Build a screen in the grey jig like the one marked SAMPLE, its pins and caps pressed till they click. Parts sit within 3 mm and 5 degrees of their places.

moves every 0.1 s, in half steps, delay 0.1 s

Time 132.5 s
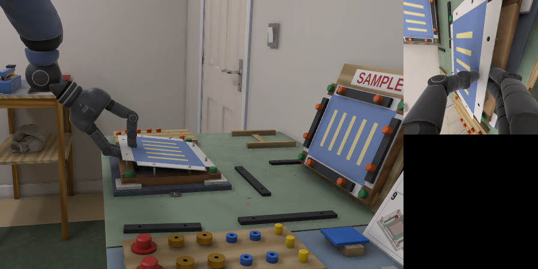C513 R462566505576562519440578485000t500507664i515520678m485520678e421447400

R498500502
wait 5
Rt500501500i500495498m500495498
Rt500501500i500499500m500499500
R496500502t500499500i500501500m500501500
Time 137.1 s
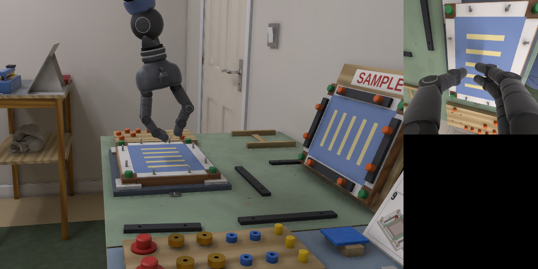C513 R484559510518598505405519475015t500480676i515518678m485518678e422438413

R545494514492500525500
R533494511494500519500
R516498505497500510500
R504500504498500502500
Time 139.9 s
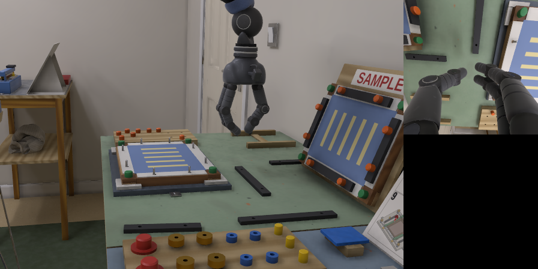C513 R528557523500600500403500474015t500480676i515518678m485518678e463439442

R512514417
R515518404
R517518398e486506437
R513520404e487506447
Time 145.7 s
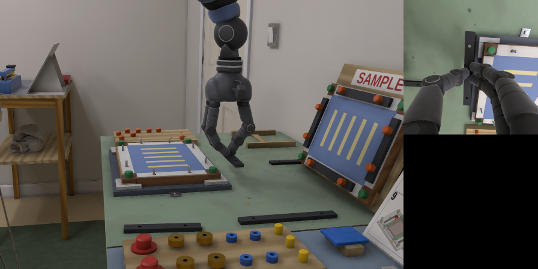C513 R516564498501600500403501475000t500486676i515507677m485507677e456440415

R420480547e495478511
R433498540e501490512
R456518528
R477526514
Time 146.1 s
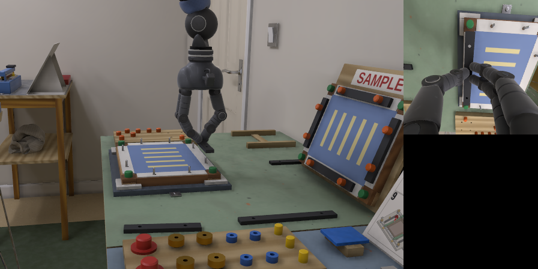C513 R500560508501600500403501475000t500486676i515507677m485507677e455436417

R490514505
hold
hold
hold
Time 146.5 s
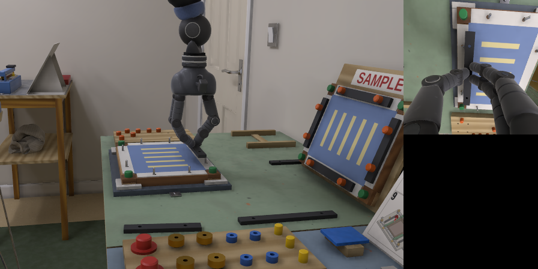C513 R497563509500600500403500475000t500486676i515507677m485507677e456438417

hold
hold
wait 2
R513502509
R527504514
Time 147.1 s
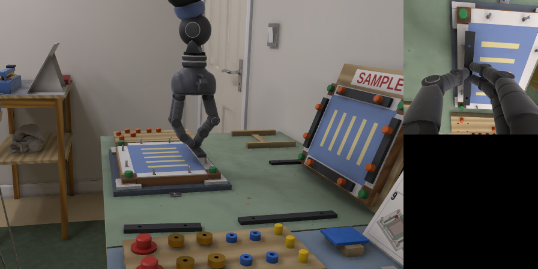C513 R497563510500600500403500475000t500486676i515507677m485507677e456438417

R521506512
R507506505502500498500
R496506502
R496504500
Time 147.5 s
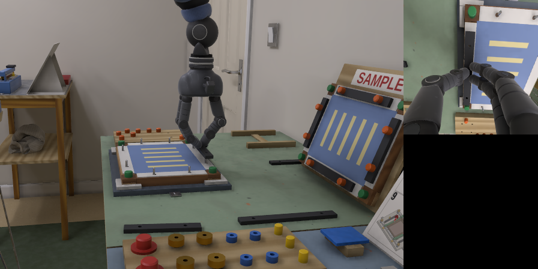C513 R501564511500600501403501475000t500486676i515507677m485507677e457440420

R498506502
R498508502
R498508502
R498506502
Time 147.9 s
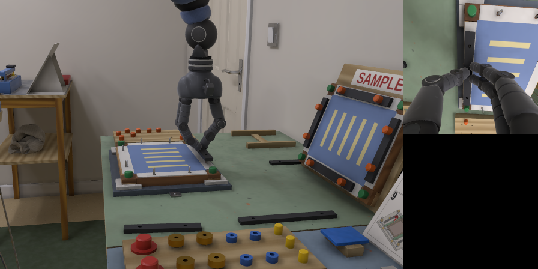C513 R501566511501600501403501475000t500486676i515507677m485507677e457441419

R498504502
hold
hold
R498506502
R498510502
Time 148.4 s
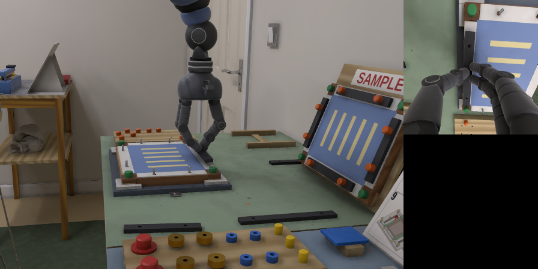C513 R501566511501600501403501475000t500486676i515507677m485507677e458441419

R498512502
R498512502
hold
hold
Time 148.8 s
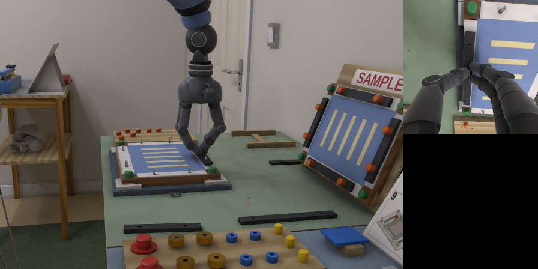C513 R501569511500600501403501475000t500486676i515507677m485507677e458443419

hold
Rm500494497
Rt500506497i500497498m500498498
Rt500499500i500505500m500505500
Rt500495501i500511501m500510501
Rt500494501i500511501m500511501
Rt500495501m500507501
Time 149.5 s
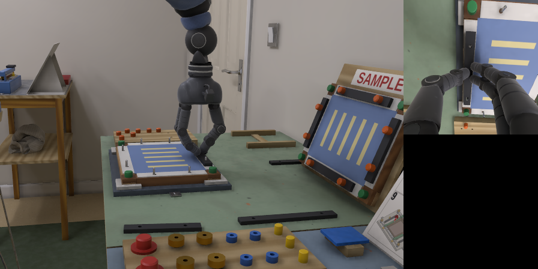C513 R501569511501600501403501475004t500485675i515511677m485511677e458443419

hold
Ri500501500
hold
hold
R495476492498504500500
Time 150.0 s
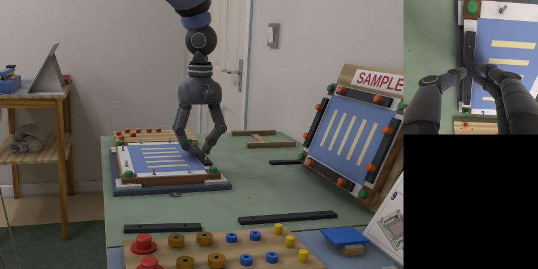C513 R501569511501600501403501475016t500480676i515519678m485518678e458443419

R494454480498510500500e480468482
R490456461500522500500
R485478443500534500500
R484494433500538500500
